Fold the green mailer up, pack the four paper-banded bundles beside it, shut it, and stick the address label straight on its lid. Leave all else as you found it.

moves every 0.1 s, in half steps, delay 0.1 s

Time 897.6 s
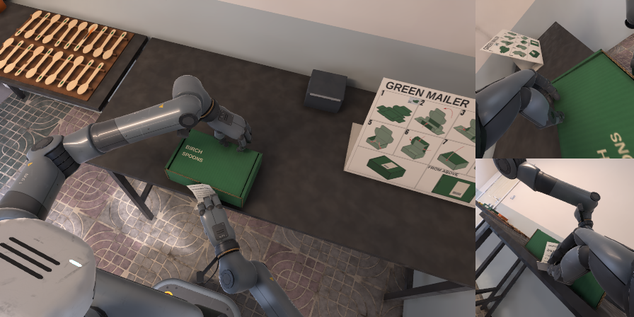C561 R476714328472562573478421557000t517537622i524548623m506550624r486559620e552686211 L494698369504600503402503519024t517474624i525432625m506433624r486432621e388664335

R500492488t501518493e485512494
R498482483t501513496i499491496m500494498e489508491
R498476480t501511496
R498468480r500499500
R499460486t501512496m500495497
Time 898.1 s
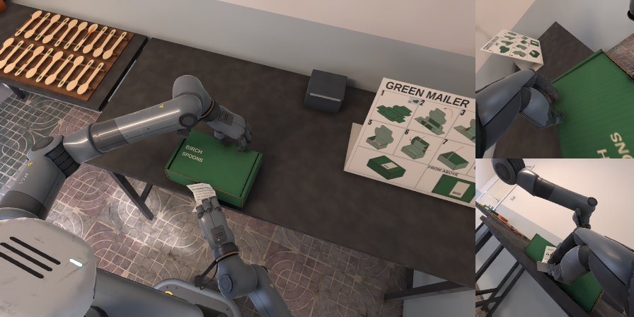C561 R475709324472562573478421558000t517537622i524548623m506550624r486557620e548687204 L494698369504600503402503519024t517474624i525432625m506433624r486432621e388664335

R497452489
R498444492
R499440495502500501500e393548466
R500436496t501515495i499489495m500495497r500499500e370554474
R503436499t502517494i499488495m500494497
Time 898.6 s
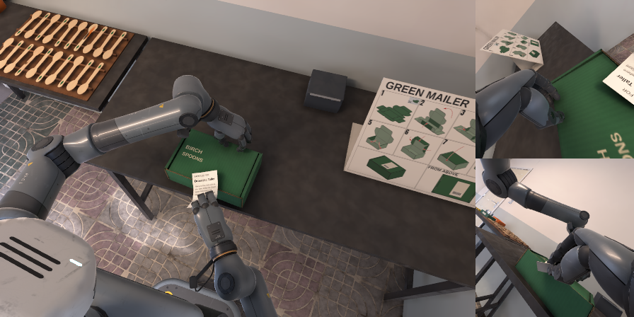C561 R474693323471562574478421557000t517537622i524548623m506549624r487556620e534690192 L494698369504600503402503519024t517474624i525432625m506433624r486432621e388664335

R506440506t501515494i499489495
R507438511t501512496i499491496m500495498
R506438513
R506454510e422542571
R502482504r500499500e447528555
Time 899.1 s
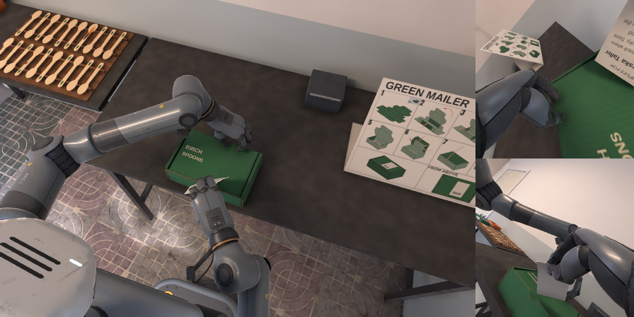C561 R476674325472562573478422558000t517536623i524548623m506549624r487556620e502700194 L494698369504600503402503519024t517474624i525432625m506433624r486432621e388664335

Re481520542
R500500496
hold
hold
hold
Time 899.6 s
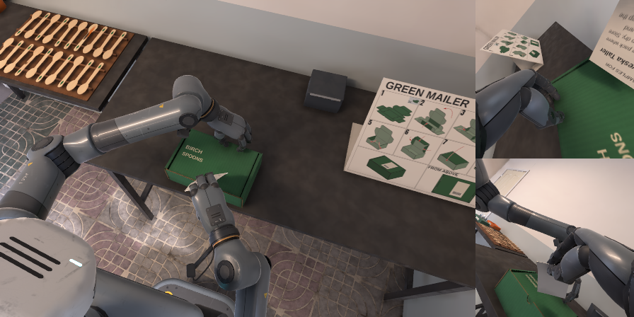C561 R476674326472562573478422558000t517536623i524548623m506549624r487555620e500700194 L494698369504600503402503519024t517474623i525432625m506433624r486432621e388664335

hold
R507496511504508509500e499524546 L493488500
R512492528505516519500e492526553 L484466504t499501501
R513502538503518523500e475526559 L459460511499500502500
R514508540504518521500e464524562 L431470511497502505500t500499500
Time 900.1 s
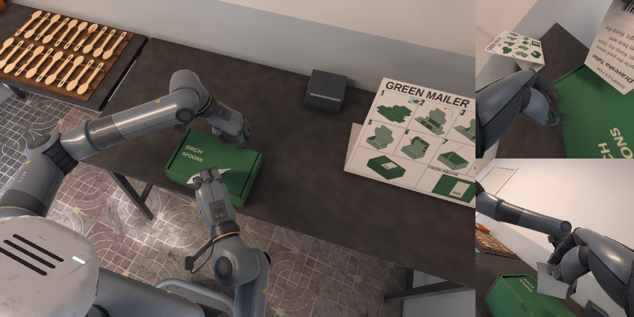C561 R478671330472557577490418557000t517536623i524548623m506549624r487555620e500701196 L492694370504600502402503519026t516475624i525432625m506433624r486432621e387663335

R513510542503516518500e460524565 L415478511495502504500
R513510542503516518500t502515495i499489495m500495497r500499500e459522567 L413482510495502504500
R515512541503516518500t501513495i499490495 L413484510e464482495
R515510539504516516500t502515495i499489495e473518563 L420486507
R513510533504514514500t501513495i499490495r500499500e487516559 L450490503
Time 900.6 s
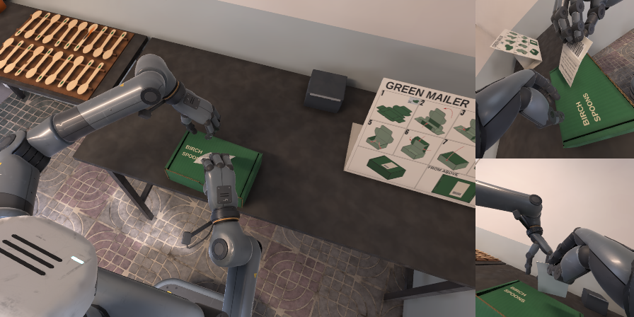C561 R482673343474549583514417554000t517536623i524547623m506549624r487554620e491704205 L470688374500600500402500521024t516474624i525432625m506433624r486432621e373659333

R512514528504512514500t502516494i499488494e492514553 L482498499
R515516527503514515500t501514495i499489495e491514552
R513514526502512513500t501512496i499491495m500496497e489512551
R506508513502508508500e490508545
Rm500496498e493508535 L498500496
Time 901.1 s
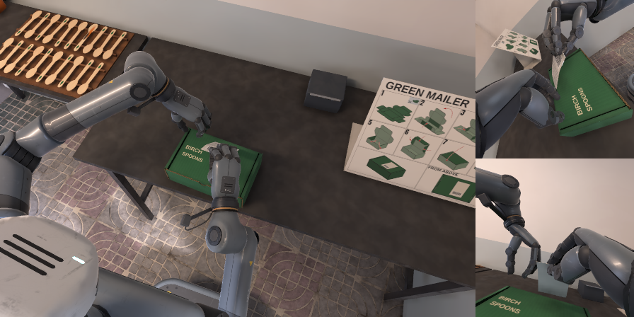C561 R485675351477544587530418549000t517536622i524547623m506549624r487553620e490706211 L466687375500600500402500521024t516474624i525432625m506433624r486432621e368657332

hold
hold
R501504498
hold
R501510494 L502502497
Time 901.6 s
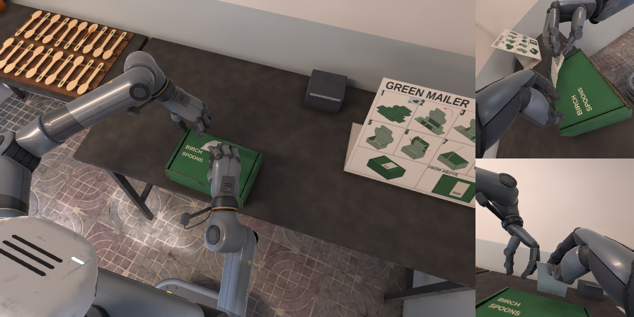C561 R485675352477543587531418549000t517536622i524548623m506550624r487553620e489706211 L465687374500600500402500521024t516474624i525432625m506433624r486432621e368657332

R503522490501504498500 L506502494
R506530490501506498500 L509502492
R504526493 L512504491
R501522491 L512504491
R495522485 L511504493
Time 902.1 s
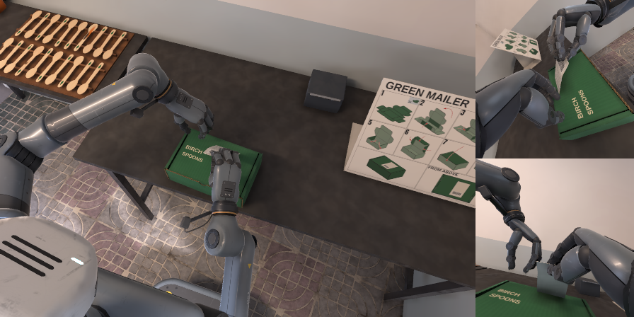C561 R486680350480543588532418547000t517536622i524548623m506550624r487553620e492706209 L468688373500600500402500521024t516474624i525433625m506433624r486432621e369658332

R493522480 L509502492
R494524478 L509502492
R495526481 L509504492
R496524486 L509506492
R497520489 L511504493
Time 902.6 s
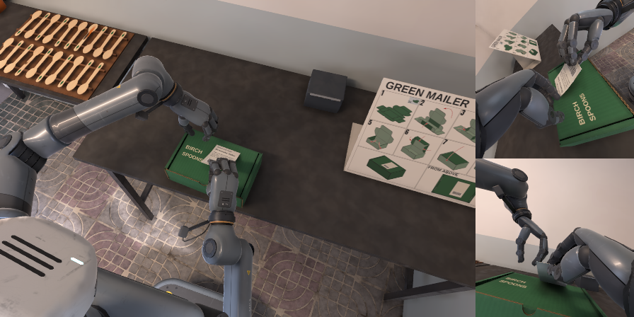C561 R484686346480543588532418548000t517536622i524548623m506550624r487553620e498705204 L471689372500600500402500521024t516474624i525432625m506433624r486432621e371658333

R497518489 L512502491
R497520489e515508522 L507502492
R499520490e518508524 L503502495
R500518493e513510526
Re498510527
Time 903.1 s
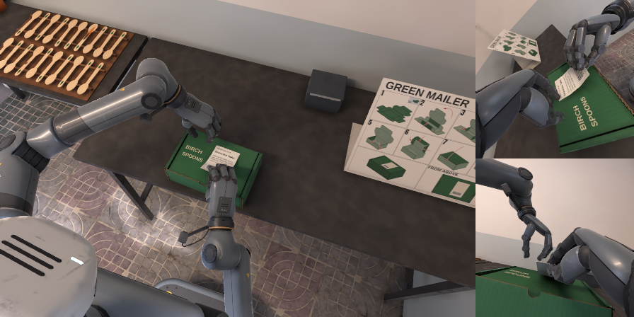C561 R484690344480543588532418548000t517536622i524548623m506550624r487553620e503704202 L473689371500600500402500521024t516474624i525432625m506433624r486432621e372659333

hold
hold
hold
Ri499489495
L499500497
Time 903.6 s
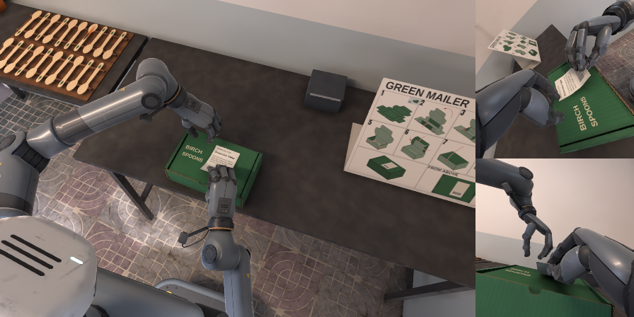C561 R484691344480543588532418548000t517536622i524548623m506550624r487553620e504704202 L473689371500600500402500521024t516474624i525433625m506433624r486432621e372659333

R501502494
hold
hold
hold
L528506484504500498500
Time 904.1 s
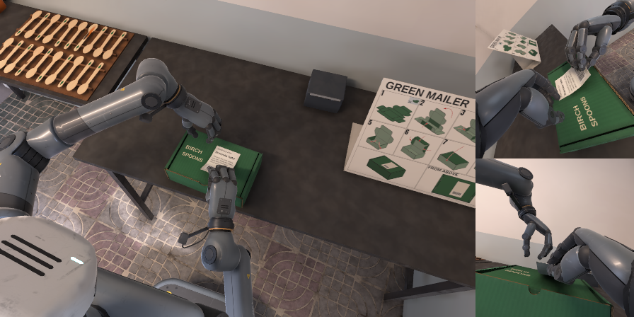C561 R484691344480543588532418548000t517536622i524547623m506550624r487553620e505704201 L473689371500600500402500521024t516474624i525433625m506433624r486432621e372659333

L555514469506500494500
L565520464504500493500
L561522466
L550526473
L537528480
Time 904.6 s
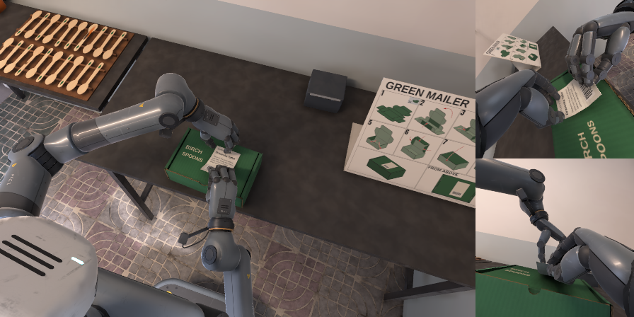C561 R484691344480543588532418548000t517536622i524547623m506550624r487553620e505704202 L487694364504600502402503521024t516474624i525433625m506433624r486432621e379663334

L521530487
L509528492501500498500
L500518496
R499502497t502513496i499489495m500495497r500499500
Rt502515495i499487494m500494497 L499516497
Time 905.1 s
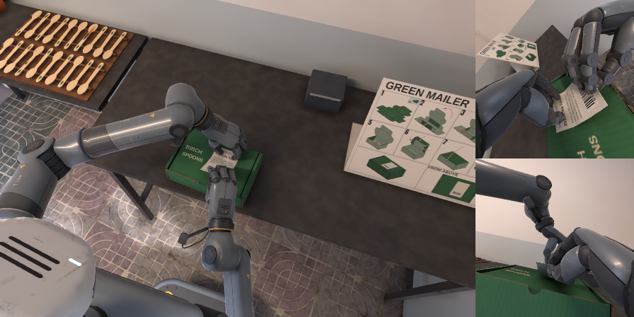C561 R484691344480543588532418547000t517536623i523547623m506550624r487553620e505704202 L491698362504600503402503521025t516474624i525433625m506433624r486432621e383665334

Rt503518494i499486493r500498499 Lt501499500
Rt503519492i499486492m500493496
Rt502516494i499489494m500495497r500499500
Rt501506498i500496498m500498499
Rt500499500i500501500m500501500r500501501 Lt501499499
